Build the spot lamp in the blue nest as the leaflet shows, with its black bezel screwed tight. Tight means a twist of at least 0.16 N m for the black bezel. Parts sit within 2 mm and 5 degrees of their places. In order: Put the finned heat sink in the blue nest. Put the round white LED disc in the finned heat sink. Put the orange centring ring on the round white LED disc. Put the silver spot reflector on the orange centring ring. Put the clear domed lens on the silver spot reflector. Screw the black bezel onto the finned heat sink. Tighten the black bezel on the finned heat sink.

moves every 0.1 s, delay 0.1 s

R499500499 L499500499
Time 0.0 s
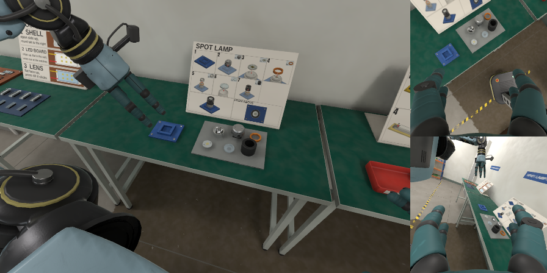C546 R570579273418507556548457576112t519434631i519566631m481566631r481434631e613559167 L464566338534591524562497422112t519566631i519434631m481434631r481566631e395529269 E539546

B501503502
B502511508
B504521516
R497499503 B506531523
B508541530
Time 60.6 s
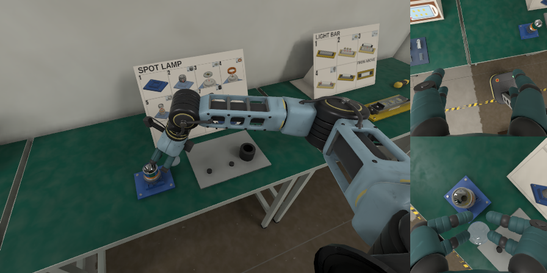C546 R468619339466593513537500593017t519485608i519518608m481521610r481479610e561568323 L387566246495591541598497519112t519566631i519434631m481434631r481566631e416529152 E477546

R472504491500503501500
R481505494
R489505495
R495504497
R499502499501501500500
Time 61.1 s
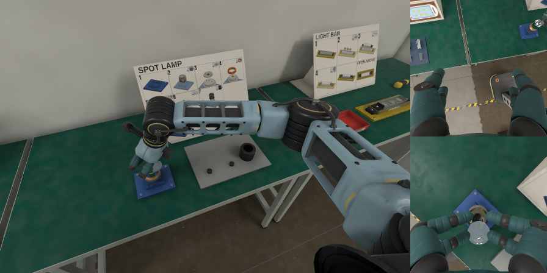C546 R458621336466593514540501592017t519485608i519518608m481521610r481479610e553570323 L387566246495591541598497518112t519566631i519434631m481434631r481566631e416529152 E477546

hold
hold
hold
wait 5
R499502501
R495504503
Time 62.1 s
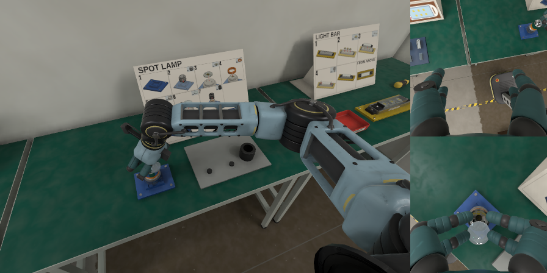C546 R457621336467593515541500591017t519485608i519518608m481521610r481479610e552570323 L387566246495591541598497518112t519566631i519434631m481434631r481566631e416529152 E477546

R491507504499500499500
R489509505
R491509504
R495507503
R499505501
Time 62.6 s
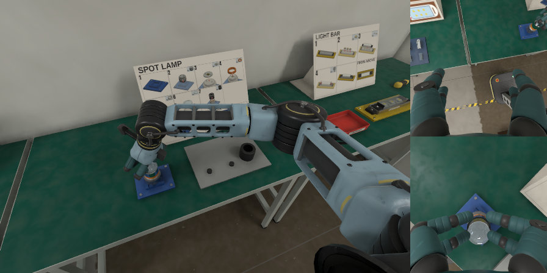C546 R454625338468594514541500591017t519485608i519518608m481521610r481479610e548571323 L387566246495591541598497518112t519566631i519434631m481434631r481566631e416529152 E477546

hold
R501502499
hold
hold
hold
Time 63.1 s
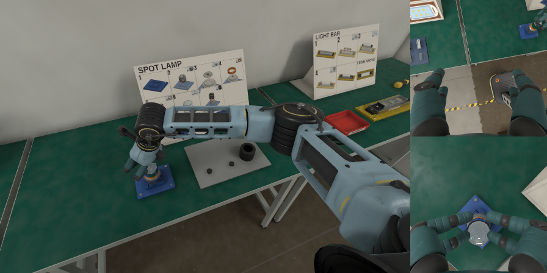C546 R453626338468593515541500591017t519485608i519518608m481521610r481479610e547571323 L387566246495591541598497518112t519566631i519434631m481434631r481566631e416529153 E477546

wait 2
Rt500499500i500501500
Rt500495501i500504501m500499499r500501499
R502499500t500491502i500507502m500503500r500497500
R502498500t500490501i500507502m500505500r500495500
R502492500500499500500t500493501i500505502
R503486500
R509482502500497498500r500499500
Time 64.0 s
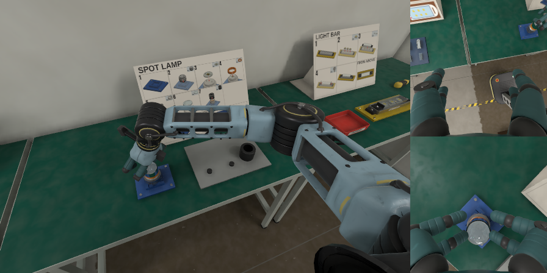C546 R454625338468594514541500591035t519474610i519525610m481525610r481474610e548570323 L387566246495591541598497518112t519566631i519434631m481434631r481566631e416529152 E477546

R519481505500496497500
R536485509499493495500
R550490514499491494500
R560495517499489493500
R565497518499489493500
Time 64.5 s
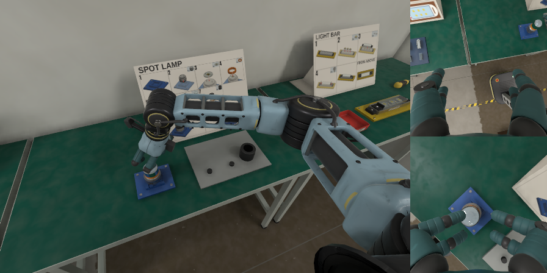C546 R465619341472595512533498594035t519474610i519526610m481526610r481474610e559567324 L387566246495591541598497518112t519566631i519434631m481434631r481566631e416529152 E477546

R567499518498488492500
R568499518498488492500
R568499519498488492500
R568500519499488492500
R568500519499488492500
